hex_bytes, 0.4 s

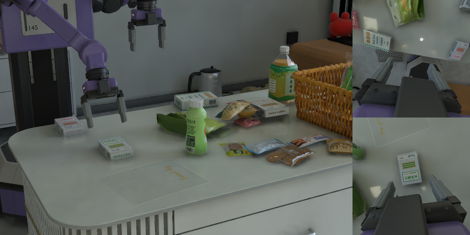R -211 554 1553, 21 88 -43, -90 0 -44, 94. L -101 393 1847, 0 100 0, -90 0 -44, 94. Camera 637, 0 33 94, 100 1 0

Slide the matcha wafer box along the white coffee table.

8087FE810800800800008800800800800800800000
